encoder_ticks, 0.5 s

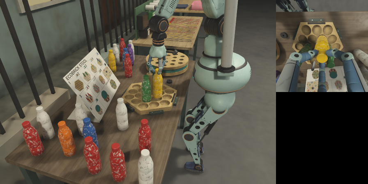R joints -45 17 126 -9 33 -7, 261 272 215, 0 -1 -100, 51 86 -1, 24, tips 0 -20 145, 17 10 145, -17 10 145. Torso joints 298. Base. Camera 12 1261 724, 30 -79 -54, -94 -33 -4
1532,2246,3482,1945,2419,1972,24,0,-20,145,17,10,145,-17,10,145,298,0,0,2048

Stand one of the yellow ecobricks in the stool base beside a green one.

1539,2295,3493,1940,2359,1968,9,0,-6,139,0,0,135,1,0,135,298,0,0,2048
